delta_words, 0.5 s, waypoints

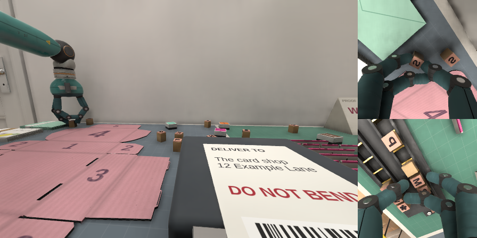R 396 91 93, 2 100 3, 52 -3 85, 9, tips 0 -22 145, 12 22 147, -12 -13 126. L -394 96 474, 1 100 0, 75 -1 66, 0, tips 0 13 145, 12 -15 146, -12 11 127. Base. Camera 124, 0 19 98, 100 0 0

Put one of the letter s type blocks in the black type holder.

R up 29 close 2t500501500i500498500m500500502 L right 2 up 30 near 2 ccw 1t500490496i500510496m500502499 B500500500
